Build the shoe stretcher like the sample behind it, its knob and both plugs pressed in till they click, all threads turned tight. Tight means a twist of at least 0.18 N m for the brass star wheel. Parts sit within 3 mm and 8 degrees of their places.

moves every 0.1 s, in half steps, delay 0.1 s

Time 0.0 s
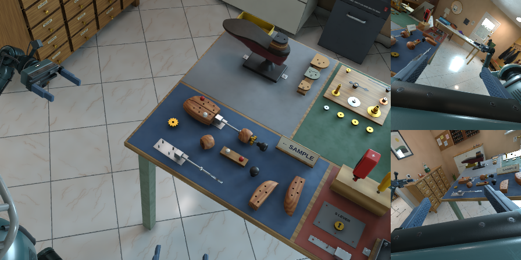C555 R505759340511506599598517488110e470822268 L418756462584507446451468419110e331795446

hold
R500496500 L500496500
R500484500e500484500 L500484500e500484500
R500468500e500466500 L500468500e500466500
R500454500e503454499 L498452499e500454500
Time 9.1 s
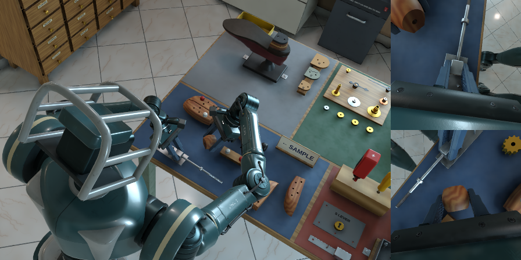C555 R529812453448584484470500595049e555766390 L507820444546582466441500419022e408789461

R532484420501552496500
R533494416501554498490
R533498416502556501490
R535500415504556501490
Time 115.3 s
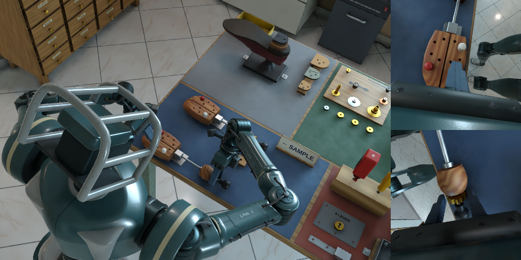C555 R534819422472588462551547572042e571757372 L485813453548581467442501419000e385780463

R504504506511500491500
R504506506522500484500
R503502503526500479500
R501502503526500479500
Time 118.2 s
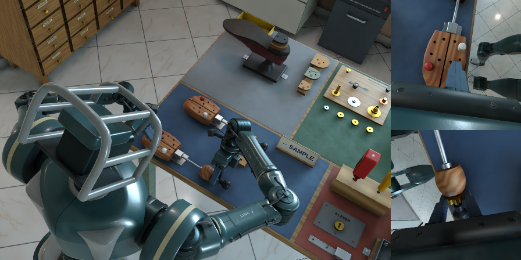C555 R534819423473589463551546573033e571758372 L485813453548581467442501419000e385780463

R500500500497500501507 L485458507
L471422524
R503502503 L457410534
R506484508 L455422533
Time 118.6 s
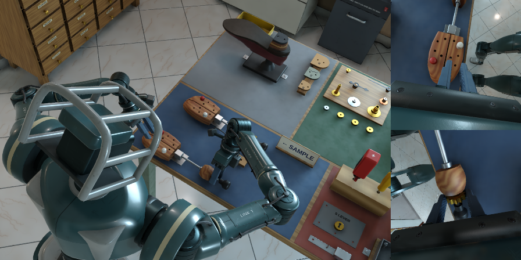C555 R534819422473588462551547572040e571758372 L479799457547582467442500418026e381774466

R514462515 L462442525
R525440515 L478468514
R534426505
R541424491e517454482
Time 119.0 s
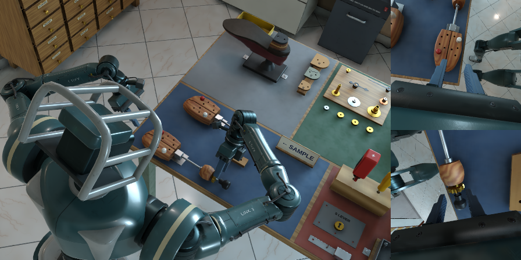C555 R538809425473588462551547572040e571754373 L474791461547582467442500419036e377769466

R543430479500502500500e520446471
R538442475e517448474
R528460480e511464480
R514480490e505478491
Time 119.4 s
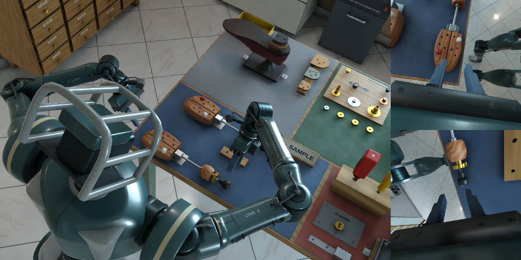C555 R547796421473588462552547572040e575744368 L474791460547582467442500419036e377769466

R505494498e501492496
hold
hold
hold
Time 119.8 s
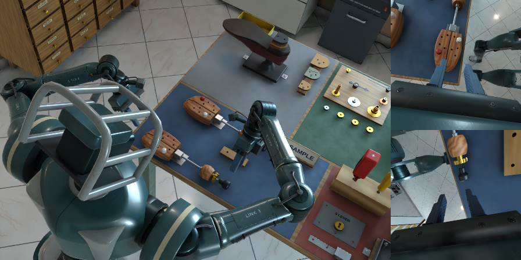C555 R548794420473588462551547572040e576741367 L474791460547582467442500419036e377769466

R500502500
hold
hold
hold
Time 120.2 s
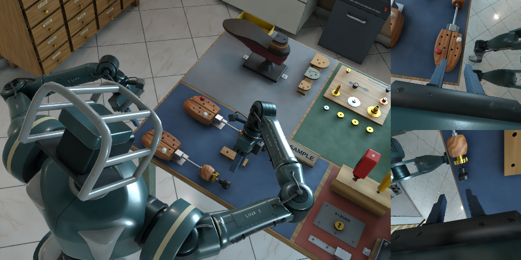C555 R548794420473588462551547572040e576741367 L474791460547582467442500419036e377769466

hold
hold
hold
hold
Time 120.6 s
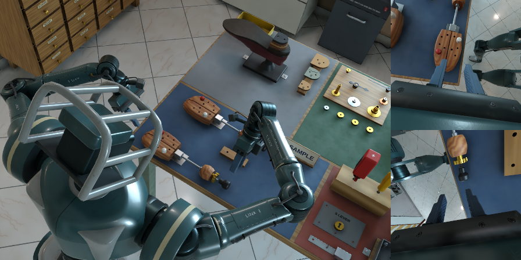C555 R548794420473588462551547572040e576741367 L474791460547582467442500419036e377769466

done
